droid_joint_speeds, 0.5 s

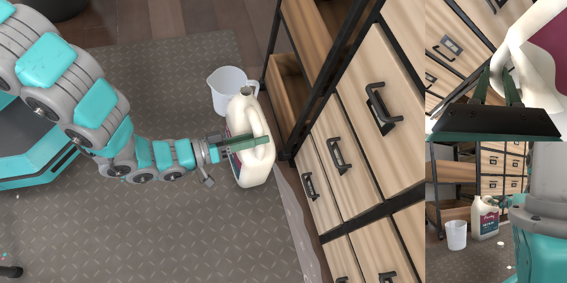R joints -1 26 -6 26 -39 -31 -42, 711 296 257, 64 77 0, -56 47 -68, 26. Torso joints 100. Camera 815 -47 917, -27 36 -89, 82 58 -1

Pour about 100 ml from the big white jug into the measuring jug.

[-0.04, -0.07, -0.01, 0.05, 0.06, -0.01, -0.07, 0.99, 0.000]
